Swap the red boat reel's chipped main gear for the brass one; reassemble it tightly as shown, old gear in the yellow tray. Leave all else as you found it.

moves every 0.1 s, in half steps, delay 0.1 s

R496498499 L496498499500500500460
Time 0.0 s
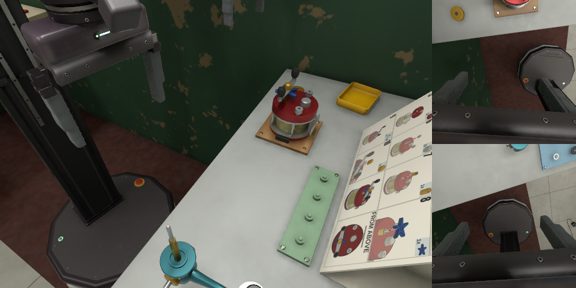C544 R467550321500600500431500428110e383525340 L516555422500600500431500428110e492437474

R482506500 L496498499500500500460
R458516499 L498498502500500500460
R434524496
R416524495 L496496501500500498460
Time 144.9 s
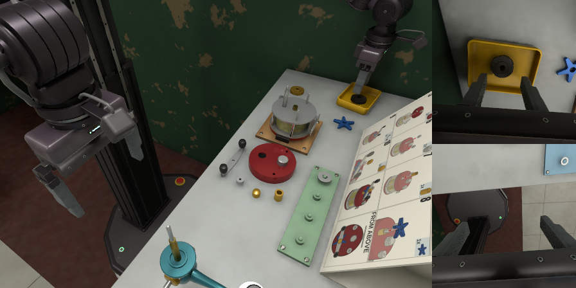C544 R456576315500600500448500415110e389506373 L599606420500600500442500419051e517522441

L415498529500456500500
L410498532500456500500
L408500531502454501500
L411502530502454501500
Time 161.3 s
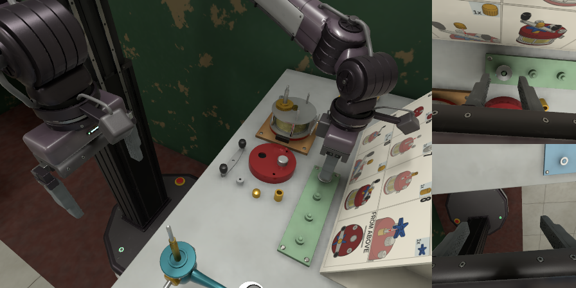C544 R456576314500600500448500415110e389506373 L556608344500600500448500415043e509523414

L498530499
L497524501
L499516502
hold
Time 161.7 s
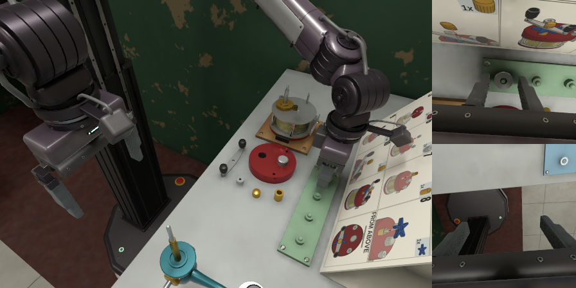C544 R456576314500600500448500415110e389506373 L556614344500600500448500415043e510523413

L499500502
L499500502500500500460
L499500502500500500460
L499498502500500500460
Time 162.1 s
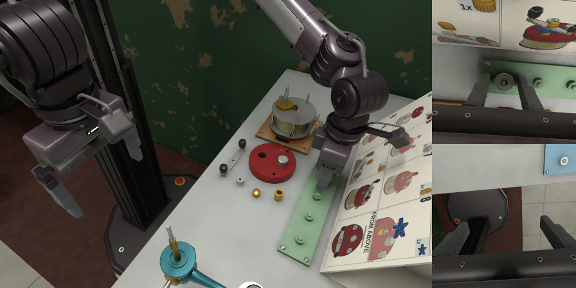C544 R456576314500600500448500415110e389506373 L556614344500600500448500415043e511522412

hold
L499498502500500500466
hold
L497498501
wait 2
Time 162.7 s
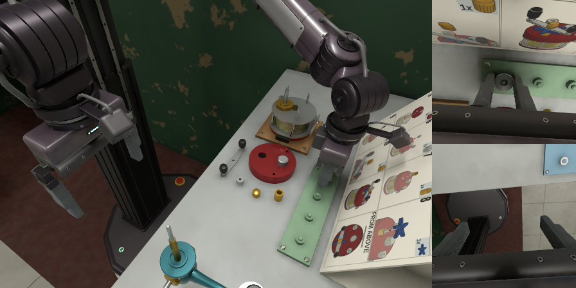C544 R456576314500600500448500415110e389506373 L556614344500600500448500415029e511522412

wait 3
L499482502500488500500
L499464502500474500500
L497450508500464500500
L491442518500458500500
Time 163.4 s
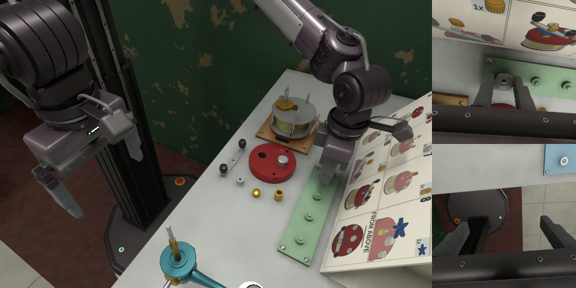C544 R456576314500600500448500415110e389506373 L556610344500600500456500410029e508523413

L487436538500454500500
L482434557500452500500
L477440572500452500500
L475448578502454501500
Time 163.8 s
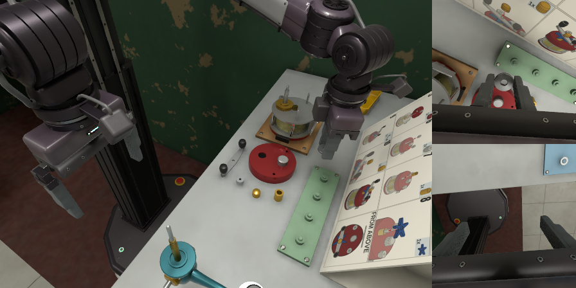C544 R456576314500600500448500415110e389506373 L553596351500600500490500401029e498527422

L473456584502454501500
L474464586500452500500
L471470587500452500500
L471472587502454501500
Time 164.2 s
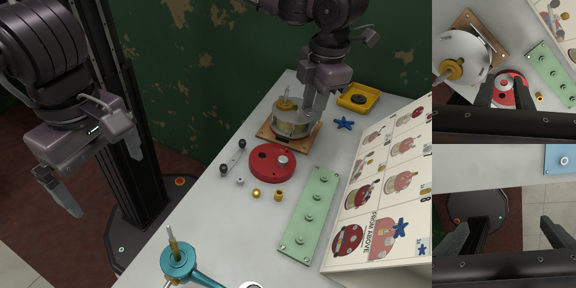C544 R456576314500600500448500415110e389506373 L548586369500600499526499403029e485529435

L474478580502454501500
L477488570502456501500
L481496553500462500500
L489502532500470500500
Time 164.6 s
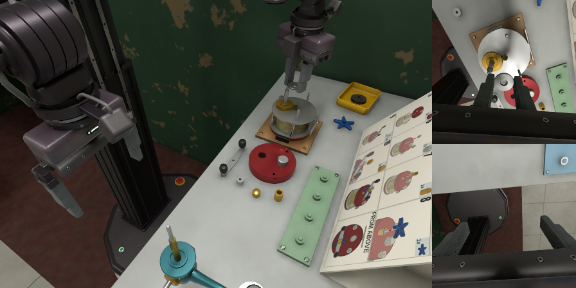C544 R456576315500600500448500415110e389506372 L542582388500600500561500421029e472526447

L495502515502484501500
hold
hold
L498514499
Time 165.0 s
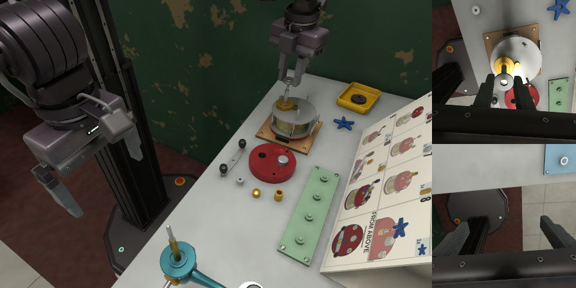C544 R456576314500600500448500415110e389506372 L541582391500600500569500428029e471525448

L496526499
L498524499
L497516501498504499500
L499512502498532499500
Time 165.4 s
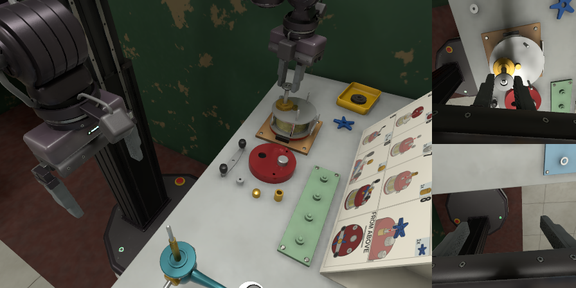C544 R456576314500600500448500415110e389506372 L541587391500600500568500427029e470525447

L499508502501562498500
L497506501501572498500
L498506499500574500500
L500504500499574502500
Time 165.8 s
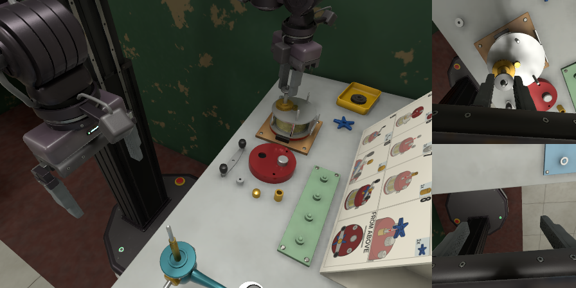C544 R456576314500600500448500415110e389506372 L541589391501600500536500407029e470525447

L500500500500568500500
L497500501500542500500
hold
hold
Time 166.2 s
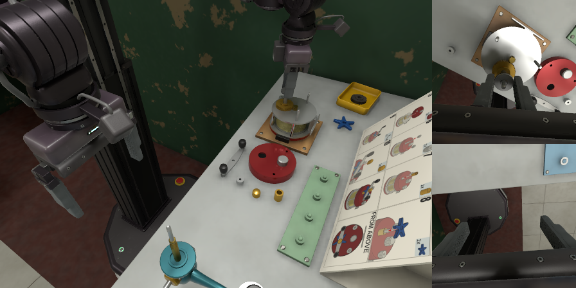C544 R456576314500600500448500415110e389506372 L541589391500600500489500401029e470525446

L498498499500500500500
L498500499
L499516502
L499532502
L500532500
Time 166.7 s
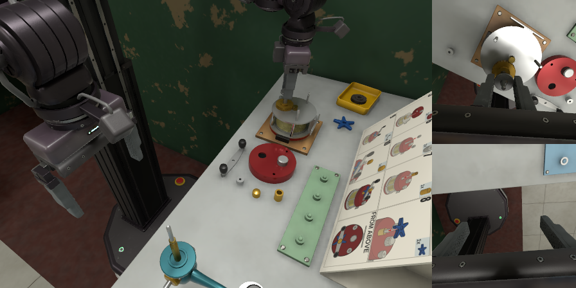C544 R456576314500600500448500415110e389506372 L541591391500600500489500401029e470526446

L498524499
L498514499
L499508502500500500510
hold
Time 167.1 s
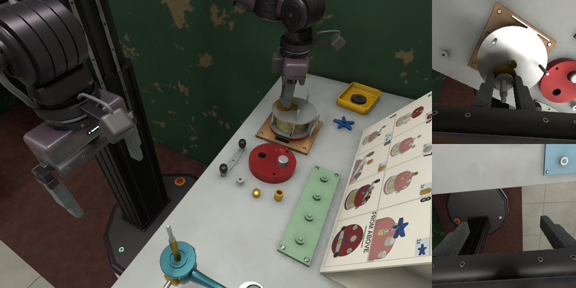C544 R456576315500600500448500415110e389506372 L541597391500600500489500401029e472526447

hold
hold
hold
hold
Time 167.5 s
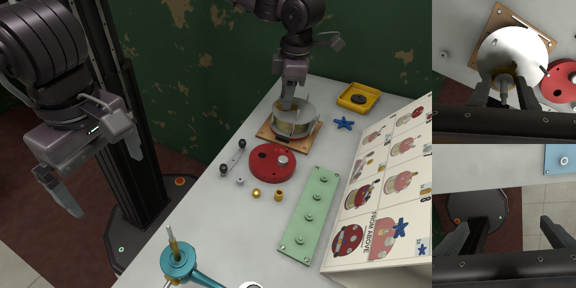C544 R456576314500600500448500415110e389506372 L541597391500600500489500401039e472526446

hold
L498500499
hold
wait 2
L499482502
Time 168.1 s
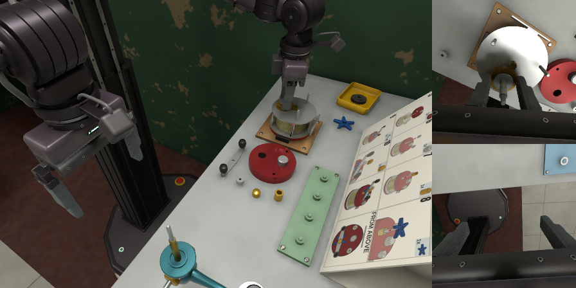C544 R456576314500600500448500415110e389506372 L541597391500600500489500401039e472526446

L499466502501504498500
L497458501500506500500
L497452501500506500500
L498448499500504500500
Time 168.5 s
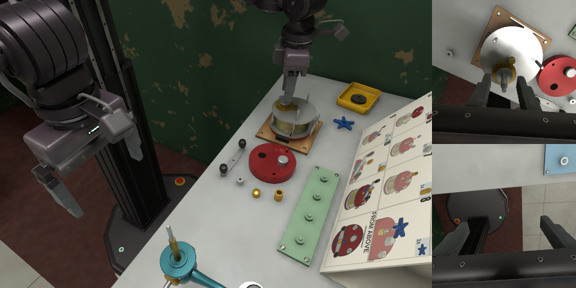C544 R456576315500600500448500415110e389506372 L541590391500600500486500401039e470526446

L498452495500506500500
L494464475500506500500e504504482
L490480450500506500500
L485510427500506500500
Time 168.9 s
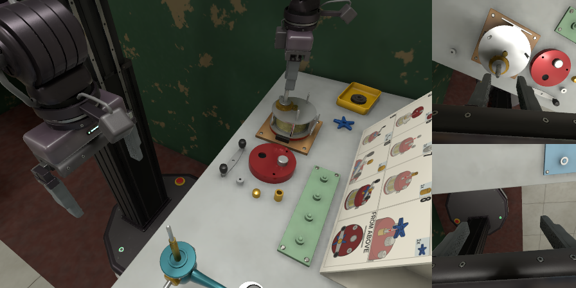C544 R456576315500600500448500415110e389506372 L540580385500600500481500402039e471526443

L484538414500506500500
L485552412500504500500
L484556412500504500500
L484556420498506499500
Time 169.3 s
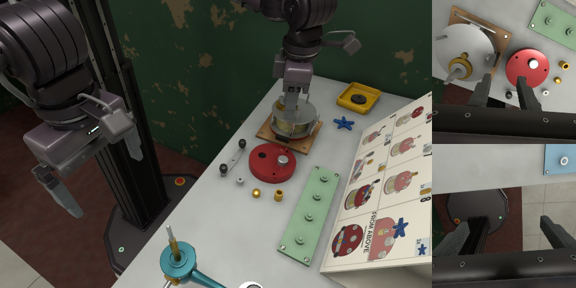C544 R456576314500600500448500415110e389506372 L537589368500600501478501402039e481528440

L486552431497506501500
L489544452497504501500
L493530472498504499500
L496516488
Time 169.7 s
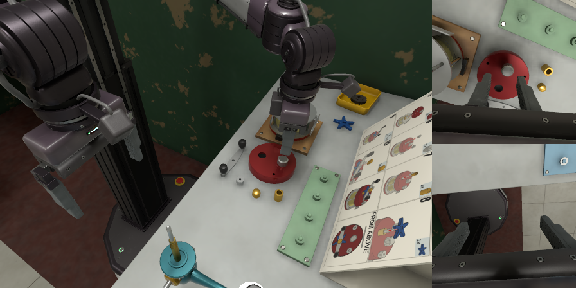C544 R456576314500600500448500415110e389506372 L534601354500600501474501404039e491529431

hold
hold
hold
L499516502
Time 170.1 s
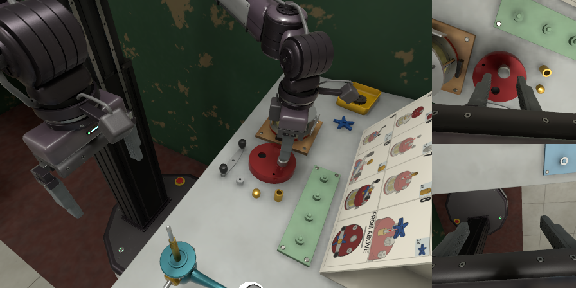C544 R456576314500600500448500415110e389506373 L534602354500600500473500404039e491529431

L497532501500502500500
L499536502
L499532502
L499524502
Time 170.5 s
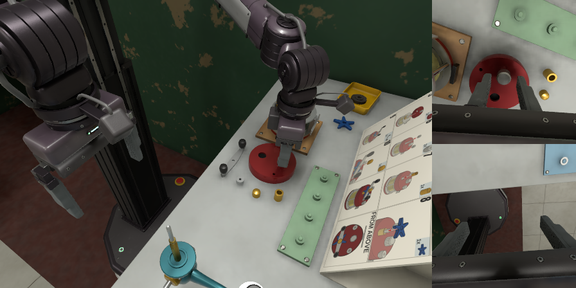C544 R456576314500600500448500415110e389506373 L534608354500600500472500404039e493529430

L499514502
L497506501
L497502501
hold
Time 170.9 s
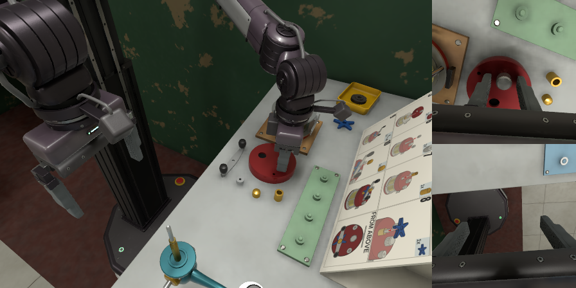C544 R456576314500600500448500415110e389506373 L534611354500600500472500404039e493529429

L499498502500500500461
hold
hold
hold
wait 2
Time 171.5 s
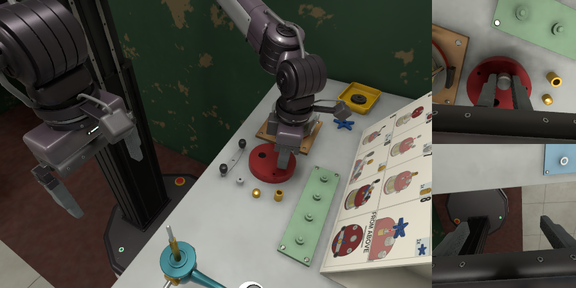C544 R456576314500600500448500415110e389506373 L534611354500600500472500404022e493529429

hold
hold
L500482500
L500462500
L501446504
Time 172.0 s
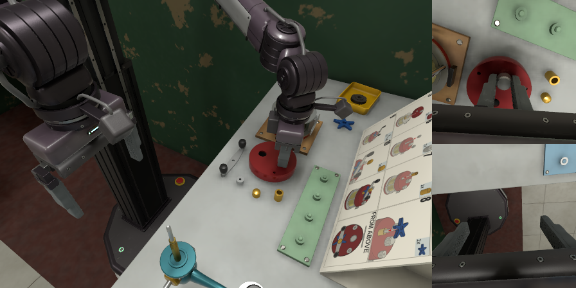C544 R456576314500600500448500415110e389506373 L534609354500600500472500404022e493529430

L501434509
L508420520
L515410531
L525414545
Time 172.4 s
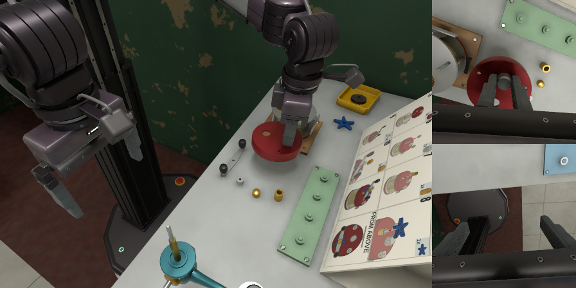C544 R456576314500600500448500415110e389506373 L536590358500600500472500404022e487529433

L531426557
L537440570
L540454578
L540470578
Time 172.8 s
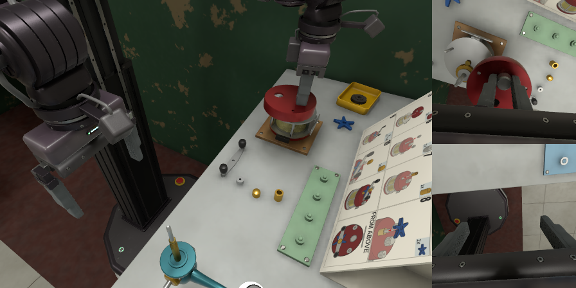C544 R456576314500600500448500415110e389506373 L543577370500600500472500404022e482529435

L538482573
L528496552
L517506531
L507504515
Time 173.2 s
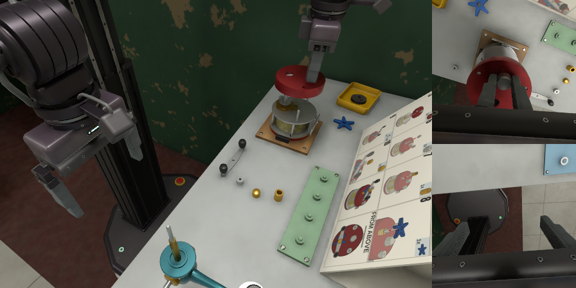C544 R456576315500600500448500415110e389506372 L551575384500600500472500404022e477528434

L501500504
hold
hold
L497524501
L497548501
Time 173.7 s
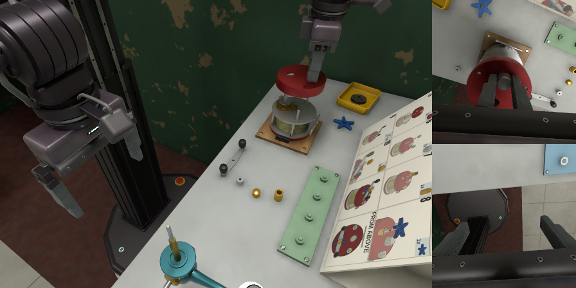C544 R456576314500600500448500415110e389506372 L551575385500600500472500404022e477528435

L499552502
L500546500
L498536499
L497524501
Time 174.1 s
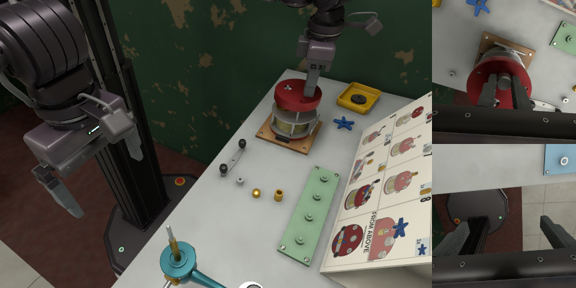C544 R456576314500600500448500415110e389506372 L551586385500600501472500404022e479528437

L497514501
L498510499
L498506499
L499502502
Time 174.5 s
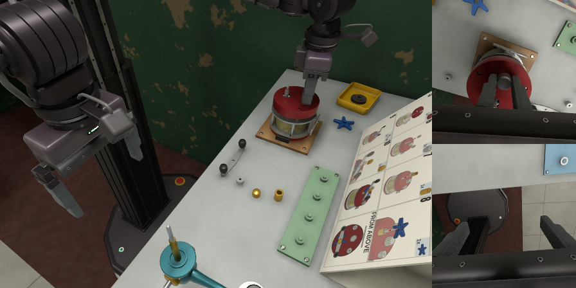C544 R456576314500600500448500415110e389506372 L551591385500600500472500404022e480528438

L499500502
hold
hold
L498506499
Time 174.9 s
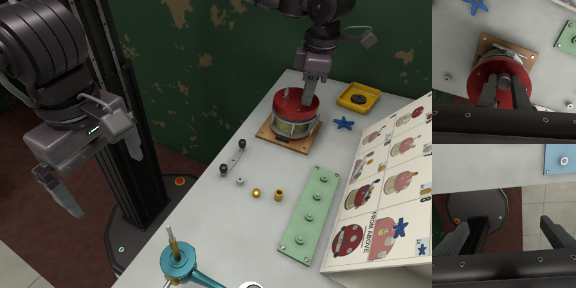C544 R456576314500600500448500415110e389506372 L551591385500600500472500404022e480528439

L498512499
L499510502
L499506502500500500514
hold
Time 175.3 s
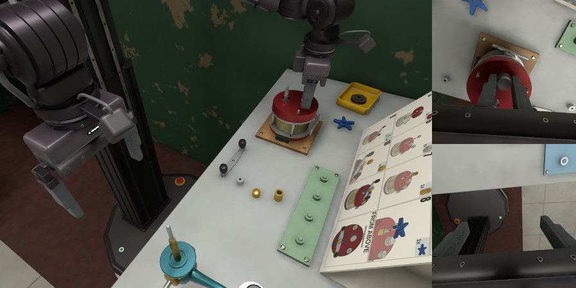C544 R456576314500600500448500415110e389506372 L551593385500600500472500404022e480528439

hold
hold
hold
hold
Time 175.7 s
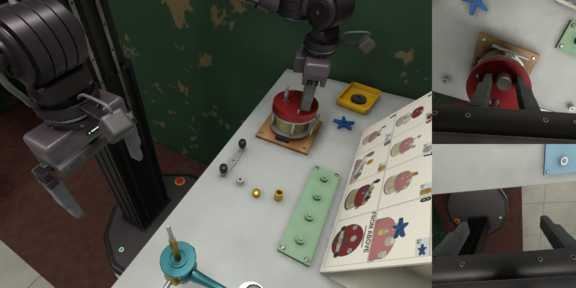C544 R456576314500600500448500415110e389506372 L551594385500600500472500404036e481528439

L497498501
hold
hold
hold
L500486500
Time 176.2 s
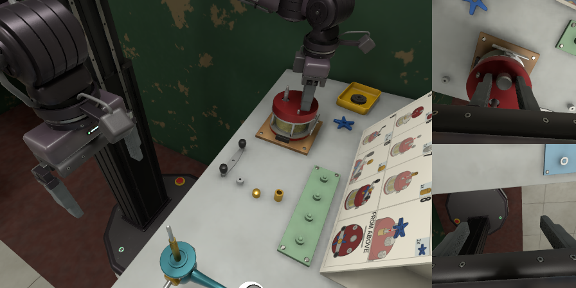C544 R456576314500600500448500415110e389506372 L551594385500600500472500404036e481528439

L497472501
L497464501
L498464506498498499494
L495480532500488500500
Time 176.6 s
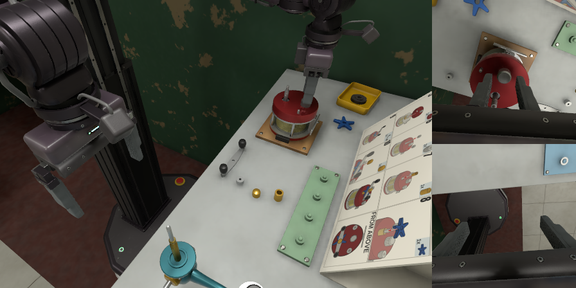C544 R456576314500600500448500415110e389506372 L551588385500600500473500404036e479528438

L491500562500476500500
L489516585500464500500
L487524597500456500500
L488532600500452500500
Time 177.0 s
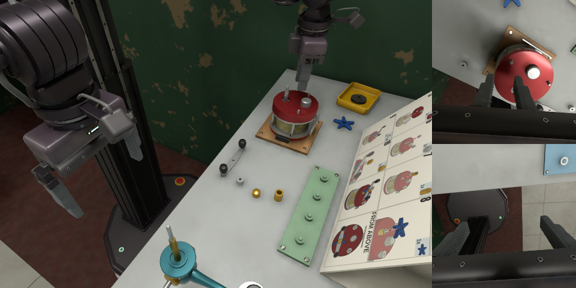C544 R456576314500600500448500415110e389506372 L550588400500600500494500400030e471527440

L489542596500452500500
L490554581503452499500
L491562562503454499500
L494558540500462500500e500500500
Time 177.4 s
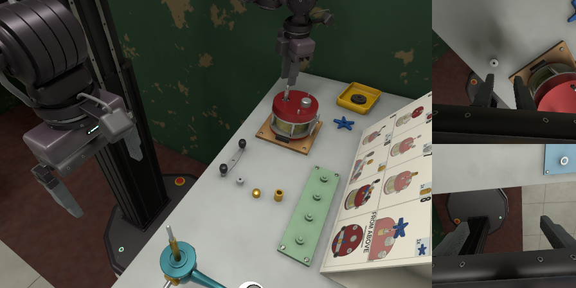C544 R456576315500600500448500415110e389506372 L547599419500600500531500405030e462524440

L498544516500470500500e506502500
L501522504501484498500
L498506499
L496500499500500500500
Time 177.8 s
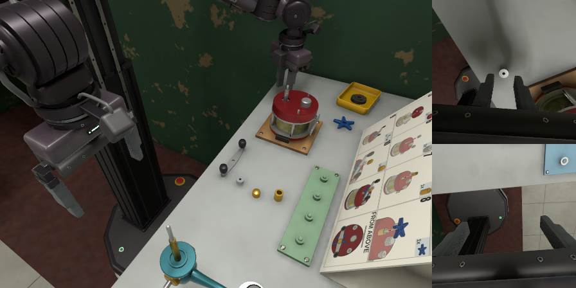C544 R456576315500600500448500415110e389506372 L547607423500600500548500412030e463524439

hold
hold
L499498502
L499508502
L498524499
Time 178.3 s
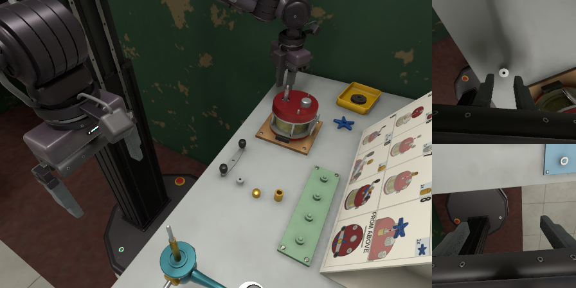C544 R456576315500600500448500415110e389506372 L547607423500600500548500412030e463524439

L498534499
L500534500
L500526500
L500518500
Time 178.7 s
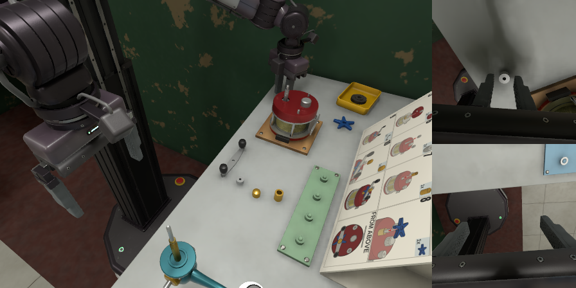C544 R456576315500600500448500415110e389506372 L547615423500600500548500412030e465525439

L500512500
hold
hold
L498498499500500500470
